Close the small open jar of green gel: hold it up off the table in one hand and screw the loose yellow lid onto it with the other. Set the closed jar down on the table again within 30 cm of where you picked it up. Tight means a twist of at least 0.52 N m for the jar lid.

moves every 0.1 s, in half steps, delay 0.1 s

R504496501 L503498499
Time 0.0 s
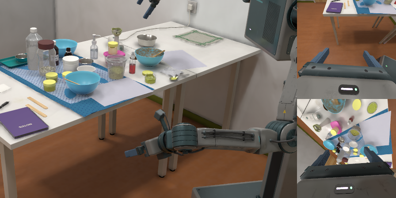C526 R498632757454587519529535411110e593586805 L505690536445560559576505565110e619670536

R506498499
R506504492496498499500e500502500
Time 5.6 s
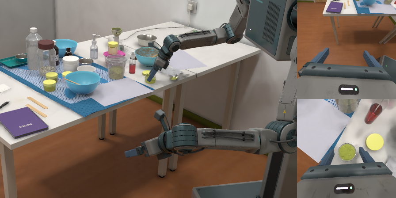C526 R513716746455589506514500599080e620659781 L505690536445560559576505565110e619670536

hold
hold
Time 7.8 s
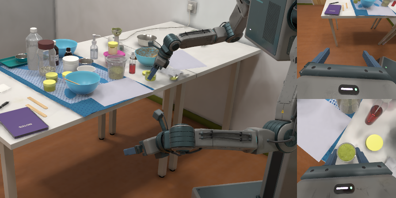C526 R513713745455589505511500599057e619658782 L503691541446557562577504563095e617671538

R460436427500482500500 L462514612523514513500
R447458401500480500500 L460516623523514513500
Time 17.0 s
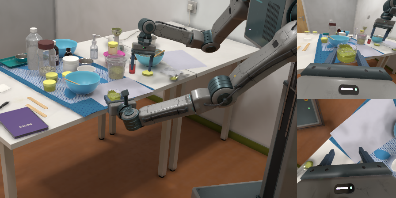C526 R502699731493599486402490481078e589667764 L473700652458500591591500542057e579663600

R527506596514458497500
R528506597514456497500
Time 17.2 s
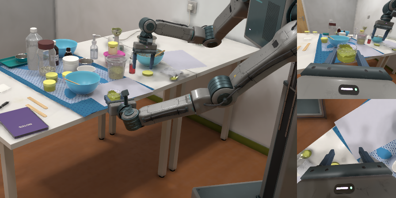C526 R504701740495599488406492468078e592663771 L473700652458500591591500542057e579663600

R527504596514456497500
R526508593514456497500
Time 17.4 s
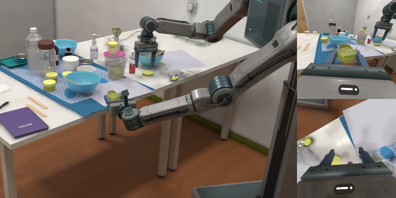C526 R506701749497600492411494455078e594658777 L473700652458500591591500542057e579663600

R524512589514458497500
R521524582511464498500
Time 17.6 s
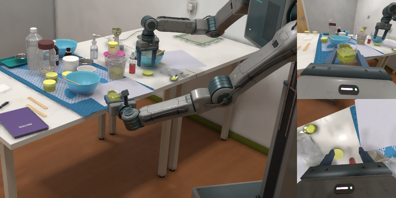C526 R508702757499600496418497443078e596653783 L473700652458500591591500542057e579663600

R518536573506476499500
R514540558
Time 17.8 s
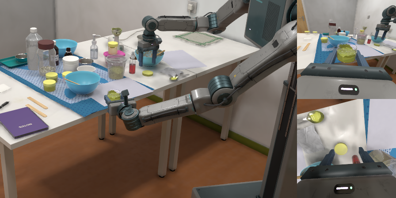C526 R510705764500600499424499435078e598649786 L473700652458500591591500542057e579663600

R510534538
R505522521502500501500
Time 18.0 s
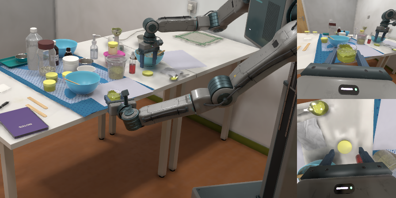C526 R511709770500600499426500432078e599647788 L473700652458500591591500542057e579663600

hold
hold
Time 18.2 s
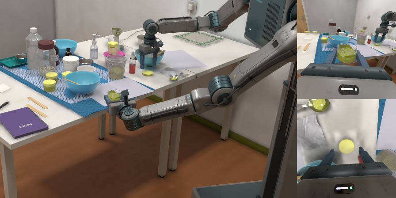C526 R511711771500600500426500432078e600647788 L473700652458500591591500542057e579663600

hold
hold
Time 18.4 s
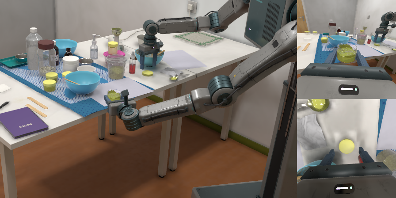C526 R511711771500600500426500432078e600647788 L473700652458500591591500542057e579663600

hold
hold
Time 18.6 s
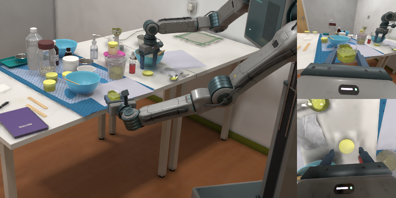C526 R511711771500600500426500432078e600647788 L473700652458500591591500542057e579663600

hold
R502496497
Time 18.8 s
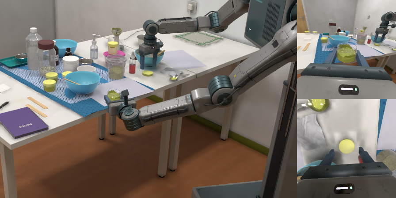C526 R511711771500600500426500432078e600647788 L473700652458500591591500542057e579663600

hold
hold
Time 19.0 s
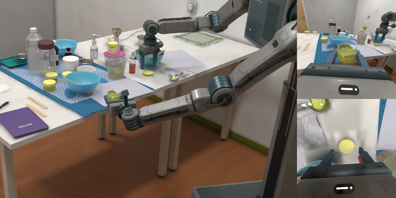C526 R511711771500600500426500432078e600647788 L473700652458500591591500542057e579663600

R503496499
hold
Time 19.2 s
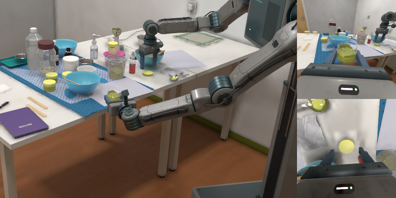C526 R511711771500600500426500432078e600648788 L473700652458500591591500542057e579663600

R503502499
R503512499
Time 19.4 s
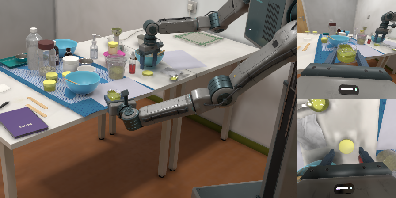C526 R511712771500600500426500432078e600648788 L473700652458500591591500542057e579663600

R503524499
R503536499
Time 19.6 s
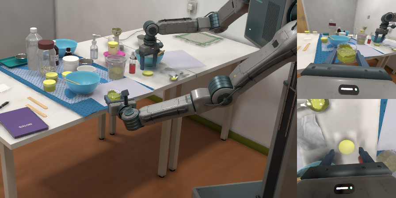C526 R511713771500600500426500432078e600648788 L473700652458500591591500542057e579663600

R502540497
R502536497
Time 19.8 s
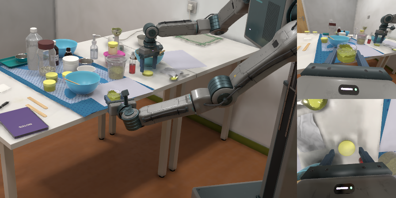C526 R511717771500600500426500432078e601650786 L473700652458500591591500542057e579663600

R501524498
hold
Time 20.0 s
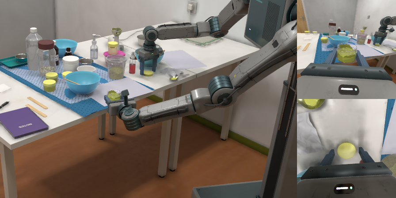C526 R511720771500600500426500432078e601653784 L473700652458500591591500542057e579663600

R503500499
hold
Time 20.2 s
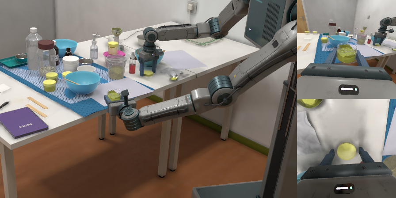C526 R511721771500600500426500432078e601654783 L473700652458500591591500542057e579663600

R503496499500500500460
R501496498500500500460
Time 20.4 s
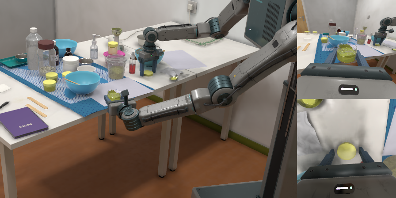C526 R511721771500600500426500432078e601654783 L473700652458500591591500542057e579663600

R501496498500500500460
hold
